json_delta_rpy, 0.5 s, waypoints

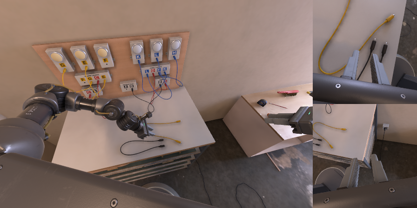R 487 -389 333, 44 48 -76, 74 -67 1, 25. L 437 112 99, 26 -49 -84, -89 -46 0, 25. Base. Head 12 50. Camera 125 16 745, 63 14 -77, 21 -98 0

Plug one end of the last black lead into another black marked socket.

{"right": {"position": {"x": 0.1, "y": 0.2, "z": 0.1}}, "left": {"position": {"x": -10.7, "y": -45.2, "z": -36.7}, "rotation": {"roll": -1.2, "pitch": -0.3, "yaw": -7.1}}, "base": {"forward": 0.1, "left": 0.0, "turn_left": 0.0}}
